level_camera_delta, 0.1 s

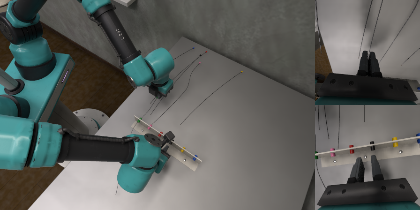R 0 668 162, 36 77 52, 82 1 -57, 20. L -4 663 389, 0 100 0, 82 0 -58, 5. Camera 1564, -2 89 45, 100 2 0

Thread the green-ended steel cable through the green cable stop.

L478500468500500500495
